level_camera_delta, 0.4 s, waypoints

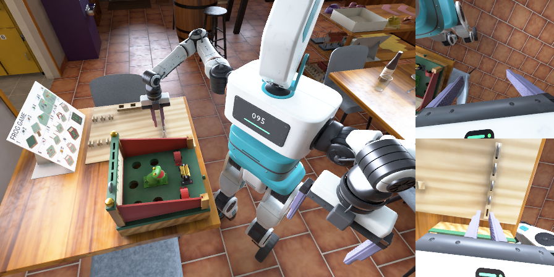R -226 801 854, 0 100 0, 97 0 23, 25. L 264 521 200, 0 100 0, 71 0 -70, 128. Base. Camera 939, 2 73 69, 100 -2 0

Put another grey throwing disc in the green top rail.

R508559532500500500501 L500500500 B500500500
